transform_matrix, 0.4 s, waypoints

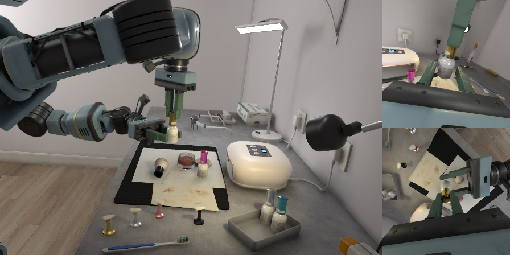R 495 -338 214, 1 0 -100, -7 100 0, 20. L 492 -337 147, 9 -100 1, -100 -9 2, 48. Camera -94 -929 433, 72 63 -29, 68 -73 7
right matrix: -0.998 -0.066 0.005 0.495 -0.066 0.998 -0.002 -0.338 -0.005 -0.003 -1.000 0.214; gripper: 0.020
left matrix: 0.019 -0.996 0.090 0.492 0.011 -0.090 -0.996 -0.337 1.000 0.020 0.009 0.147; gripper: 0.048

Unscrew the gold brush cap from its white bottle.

right matrix: -0.998 0.066 0.002 0.495 0.066 0.998 -0.004 -0.347 -0.003 -0.004 -1.000 0.214; gripper: 0.000
left matrix: 0.009 -0.996 0.086 0.493 0.004 -0.086 -0.996 -0.323 1.000 0.010 0.004 0.147
